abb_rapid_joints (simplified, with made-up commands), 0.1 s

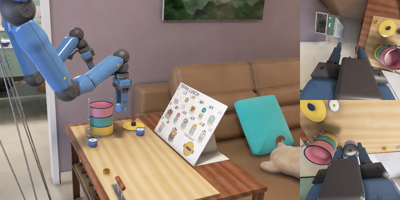R joints -25 24 91 0 -114 20, 520 -11 1017, 1 0 -100, 9 -100 0, 47. L joints 22 7 126 0 -108 -23, 485 382 1098, 41 16 -90, 2 -99 -17, 51. Torso joints 798. Base. Camera 3 -1484 1539, 39 87 -31, 91 -40 3
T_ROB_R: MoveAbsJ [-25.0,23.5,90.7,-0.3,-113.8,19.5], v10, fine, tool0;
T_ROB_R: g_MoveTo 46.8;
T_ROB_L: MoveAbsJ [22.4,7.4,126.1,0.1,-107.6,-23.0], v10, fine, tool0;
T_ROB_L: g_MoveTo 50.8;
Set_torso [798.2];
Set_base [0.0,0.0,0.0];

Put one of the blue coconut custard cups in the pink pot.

T_ROB_R: MoveAbsJ [-31.1,23.3,91.0,0.0,-113.9,26.6], v300, fine, tool0;
T_ROB_R: g_MoveTo 38.9;
T_ROB_L: MoveAbsJ [22.4,7.4,126.2,0.2,-107.6,-23.0], v10, fine, tool0;
Set_base [0.1,0.0,0.0];
